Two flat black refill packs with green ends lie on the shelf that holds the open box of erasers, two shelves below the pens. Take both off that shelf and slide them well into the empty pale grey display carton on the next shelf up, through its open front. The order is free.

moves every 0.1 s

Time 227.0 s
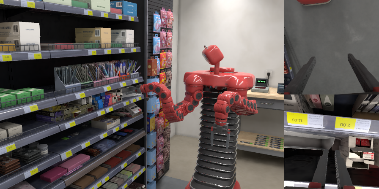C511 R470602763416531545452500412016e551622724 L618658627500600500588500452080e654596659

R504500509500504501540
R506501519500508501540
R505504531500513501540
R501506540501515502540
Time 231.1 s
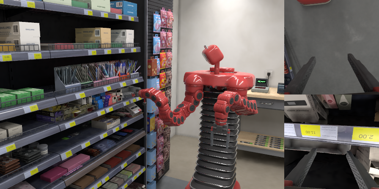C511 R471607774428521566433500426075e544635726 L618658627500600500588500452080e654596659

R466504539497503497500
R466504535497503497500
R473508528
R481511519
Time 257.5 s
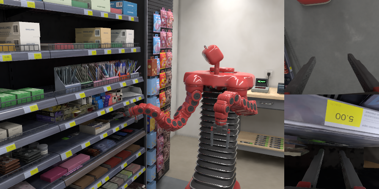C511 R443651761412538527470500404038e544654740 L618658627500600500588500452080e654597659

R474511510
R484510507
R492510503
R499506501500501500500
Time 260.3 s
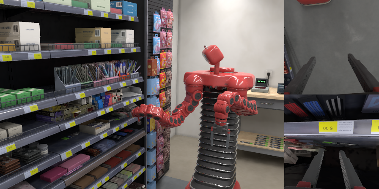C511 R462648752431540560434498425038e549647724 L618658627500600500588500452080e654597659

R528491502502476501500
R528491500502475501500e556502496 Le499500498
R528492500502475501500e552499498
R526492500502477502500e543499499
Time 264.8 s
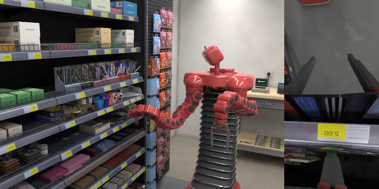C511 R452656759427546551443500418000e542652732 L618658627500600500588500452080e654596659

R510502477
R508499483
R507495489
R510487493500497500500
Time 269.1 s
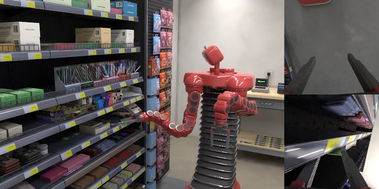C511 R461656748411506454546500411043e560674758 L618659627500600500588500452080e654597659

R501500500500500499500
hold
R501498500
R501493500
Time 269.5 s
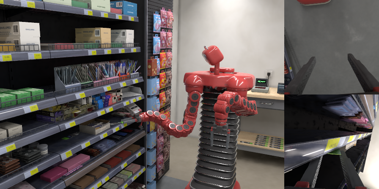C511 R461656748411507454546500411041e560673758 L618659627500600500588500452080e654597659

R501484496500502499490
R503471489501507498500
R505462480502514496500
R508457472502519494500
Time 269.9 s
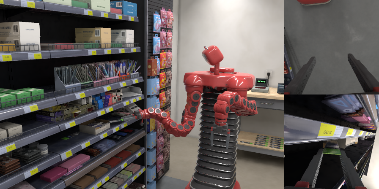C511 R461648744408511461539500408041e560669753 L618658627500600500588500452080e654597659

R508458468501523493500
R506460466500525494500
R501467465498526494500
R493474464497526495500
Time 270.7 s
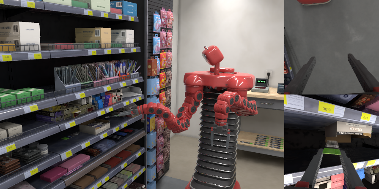C511 R457633720403524512486493401041e560652722 L618659626500600500588500452080e654597659

R480494470494525496500
R481495474494523496500
R483496477494521495500
R486496480495519495500e471444474
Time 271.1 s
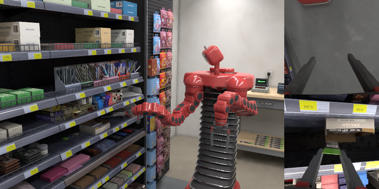C511 R451631710410528533462488408041e547640714 L618659626500600500588500452080e654597659

R489497485495516496500e478445476
R493500492496511496500e486457483
hold
hold
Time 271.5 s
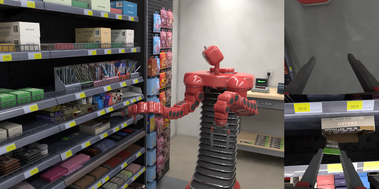C511 R448630707415531543452486414041e542626708 L618659626500600500588500452080e654596659

hold
hold
R501499501
R501500501
R501503502499501499500
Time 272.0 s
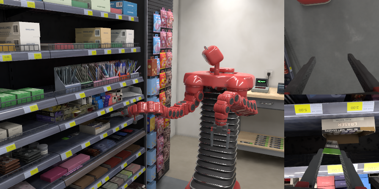C511 R448631707416533543451486414041e542625708 L618659626500600500588500452080e654596659

R501508503498501498500
R503512506497501498500
R505513509496501497500
R508510513497502498500
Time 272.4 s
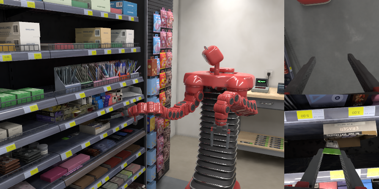C511 R449634708417536543450485415041e542627708 L618659626500600500588500452080e654596659

R510505517
R512501521499503500500
R514501525
R516498527
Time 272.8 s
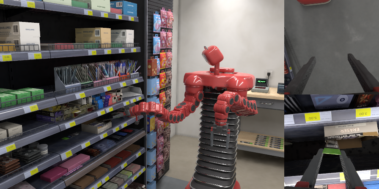C511 R452636714418537543449483416041e543633710 L618659626500600500588500452080e654596659

R517499528501503499500
R518499529
R517499528501504500500
R517499528
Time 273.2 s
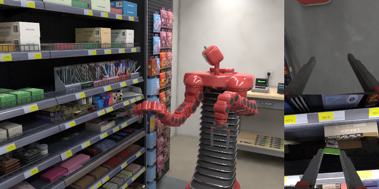C511 R457636722418537544447484416041e547639712 L618659626500600500588500452080e654596659

R517499527500503500500
R517498528500503500500
R516498528500503500500
R514499525501504500500
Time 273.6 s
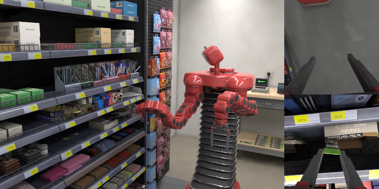C511 R462636729419537545447484417041e550644715 L618659626500600500588500452080e654596659

R512499520
R508499513
R505499508
hold
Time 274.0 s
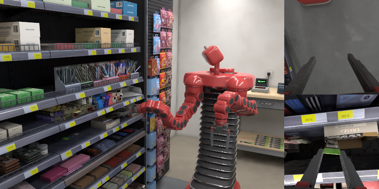C511 R465636734420537547445484418041e551646716 L618659626500600500588500452080e654596659

hold
hold
R501495498501501500500
R500491493503499500500
R500486485507494502500
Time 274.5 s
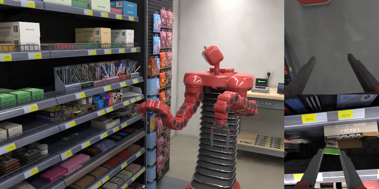C511 R465635734420537547445485418041e551645715 L618659627500600500588500452080e654596659

R500485475510487503500
R496488464511482503500
R491493454511479502500
R488498448511477501500
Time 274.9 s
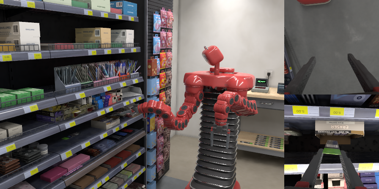C511 R464632726414531540456492411041e554646714 L618659626500600500588500452080e654596659

R486501446511476500500
R483503445510475500500
R479507447510475500500
R470514451509475500500
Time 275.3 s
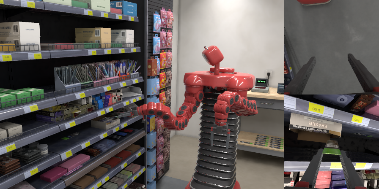C511 R458632707406527518482504402041e554647714 L618659626500600500588500452080e654596659

R462521456508475500500
R451525463507476501500
R444527472506477501500
R438525484504482500500
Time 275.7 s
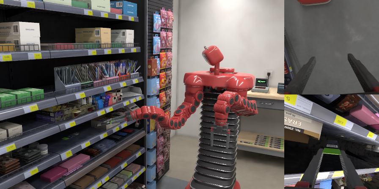C511 R444640694404527498506514401041e544648720 L618659626500600500588500452080e654596659

R435518497502487500500e445483535
R436511507501492499500
R441508513
R449504516
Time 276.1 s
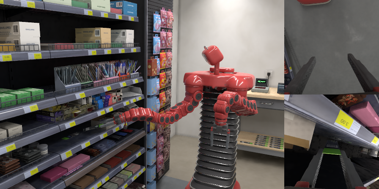C511 R424645693404527488517516403041e529642729 L618658627500600500588500452080e654596659

R457503517
R466500514
R475500512499500499500
R485500509
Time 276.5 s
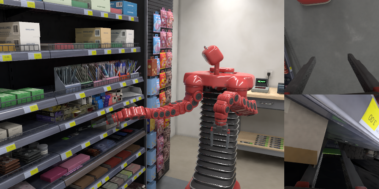C511 R412646698405528487518516403041e520633733 L618659627500600500588500452080e654596659

hold
hold
hold
R502498501
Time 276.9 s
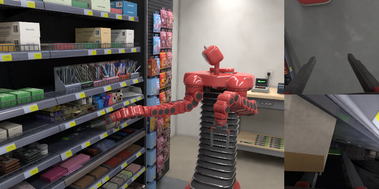C511 R410646699405528487518516403041e518630733 L618659627500600500588500452080e654596659

hold
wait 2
R502498502
R503497503
hold
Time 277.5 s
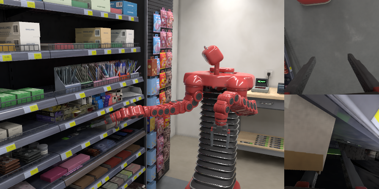C511 R410646699405528487518516403041e518630733 L618659626500600500588500452080e654596659

hold
hold
hold
hold
R500500502502497498500
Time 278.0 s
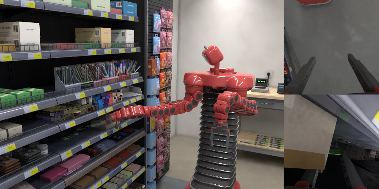C511 R410646699405528487518516403041e518630733 L618659627500600500588500452080e654596659

R500502502504494497500
R505502500508494498500
R512502496511494499500
R520500492513494501500
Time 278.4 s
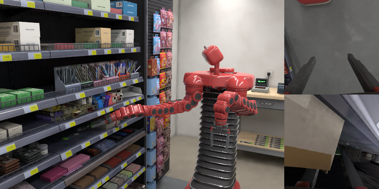C511 R411647699406531484523522405041e517630736 L618658627500600500588500452080e654596659

R524499491512494501500
R526497490509495500500
R526497489
R526497486503498499500
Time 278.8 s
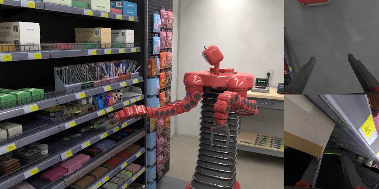C511 R418647696407532482528532409041e522634737 L618659627500600500588500452080e654596659

R524498485501500499500
R523498483501501499500e514503483
R521498482500502499500e513498483
R519498484
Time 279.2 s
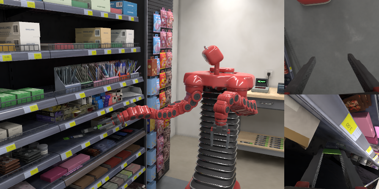C511 R425647691407533483528533410041e526636732 L618659627500600500588500452080e654596659

R515498487500502500500
R510498492
hold
hold
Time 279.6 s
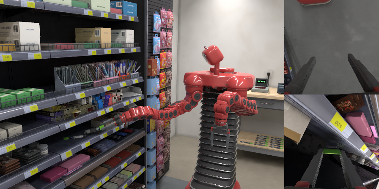C511 R428647687407534485526533409041e529636729 L618659626500600500588500452080e654596659

hold
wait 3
R500499500
hold
hold
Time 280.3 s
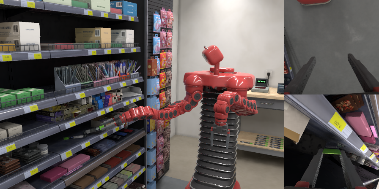C511 R428647687407534485526533409041e529636729 L618659627500600500588500452080e654596659

R501498500
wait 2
R501495501496500501500
R501492501492501502500
R496493500486501501500
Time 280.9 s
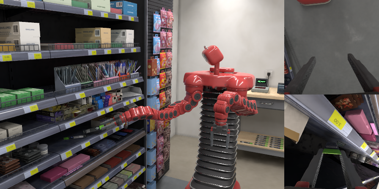C511 R428646687407532484526529408041e529637729 L618659627500600500588500452080e654596659

R491497497481500498500
R486499496477499496500
R484500495475499494500
R484500494475498494500
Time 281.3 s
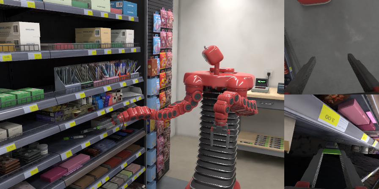C511 R424646685408531476527505404041e526637731 L618659627500600500588500452080e654596659

R484500494475498493500
R484498495474498493500
R483497495474498494500
R484499496474498493500
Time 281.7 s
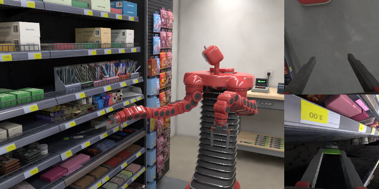C511 R419646683411529466528477407041e521634735 L618659627500600500588500452080e654596659

R484500495475498494500
R486502496477498493500
R490504497480499493500
R499506494486499494500
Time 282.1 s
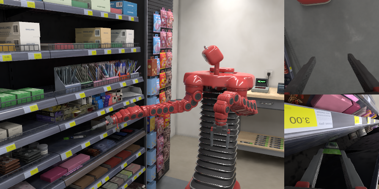C511 R414648681413527459527456414041e516629737 L618659627500600500588500452080e654596659

R509502489492499495500
R517499484
R521498481499499498500
R522499480
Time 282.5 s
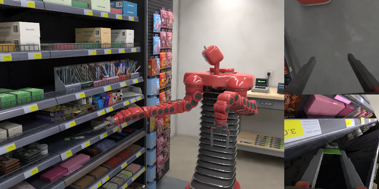C511 R418648676415528456526449418041e517631736 L618658627500600500588500452080e654596659

R522499480500499499500
R522500480
R522499480
R519499482
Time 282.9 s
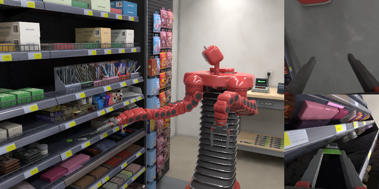C511 R424648670415528455526448418041e522635731 L618659627500600500588500452080e654596659

R515499487
R510499492
hold
hold
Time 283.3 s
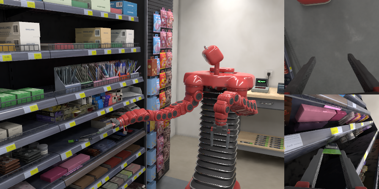C511 R427648667415528456526449418041e524637728 L618659627500600500588500452080e654596659

hold
R501494500503498501500
R500490501507496502500
R498489503512494505500e492479509
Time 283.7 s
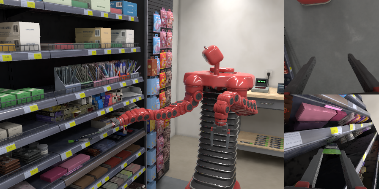C511 R427647667415529455528452417041e524636729 L618659626500600500588500452080e654596659

R497491504516493508500e491479509
R496496505519493511500e491482508
R495499504521492512500e493485505
R494500505521493513500e492486504
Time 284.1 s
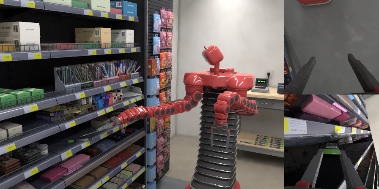C511 R425646668416529454539473412041e522630731 L618659626500600500588500452080e654596659

R495501505521493513500
R495502505521493513500
R494501506520493513500
R495501504520493513500
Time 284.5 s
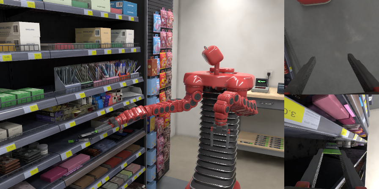C511 R423647669415527454547500412041e520627733 L618659627500600500588500452080e654596659

R497501501520493514500
R499502497521494514500
R502503493521494514500
R503502490520495515500
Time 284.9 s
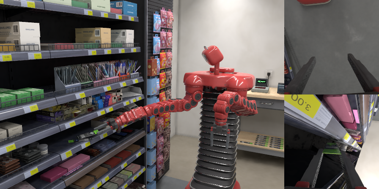C511 R422648668415525454552526418041e520626731 L618659627500600500588500452080e654596659

R503501490519495515500
R503504492515497512500
R503506496511498508500
R504504503507502502500
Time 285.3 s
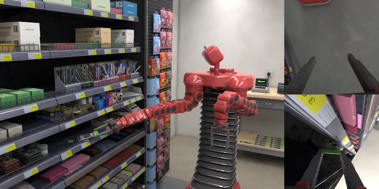C511 R422650665414522454550545426041e521629727 L618659626500600500588500452080e654596659

R505498510505506498500
R507494519505512493500
R510491525505516491500
R512491529504516492500e510488499
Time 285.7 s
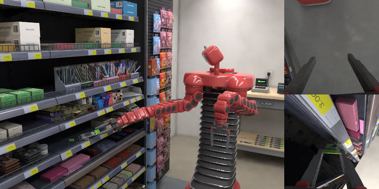C511 R424649670411529466544546423041e523627726 L618659627500600500588500452080e654596659

R513493532503515494500e510498503
R514495533502513496500e510506507
R514497533501510498500e511515511
R514498532500508499500e511519513
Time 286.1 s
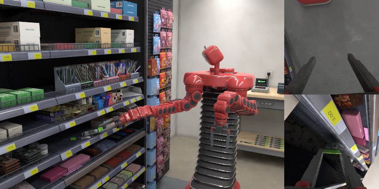C511 R428648678408534478537546419041e526628729 L618659627500600500588500452080e654596659

R513498531500506499500
R512498527
R509498522500504499500
R506498514
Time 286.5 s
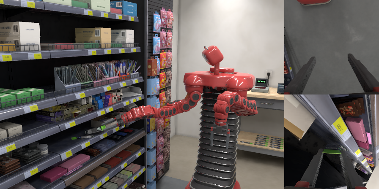C511 R432648687408535483533546417041e530633733 L618658627500600500588500452080e654596659

hold
hold
hold
hold
R498498494502501499500
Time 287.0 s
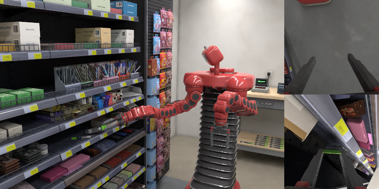C511 R432647688408535484532546417041e530634734 L618659627500600500588500452080e654596659

R495498489504502497500
R497496484505503496500
R501496483
R506496482
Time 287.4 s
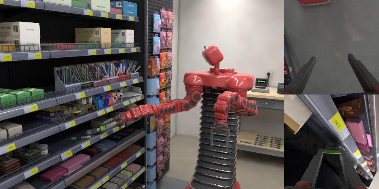C511 R431647684408538488531548418041e528627728 L618659626500600500588500452080e654596659

R509496484501500499500
R507492490503497501500
R504488496506493503500
R499489491508489505500
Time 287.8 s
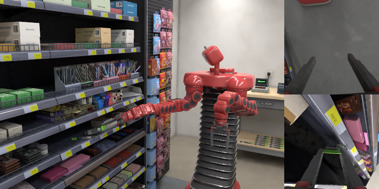C511 R432645680409538486533552421041e529623726 L618659626500600500588500452080e654596659

R494493482509486506500
R493497470510485506500
R493500468510485506500e494490483
R496504476507489504500e497499486
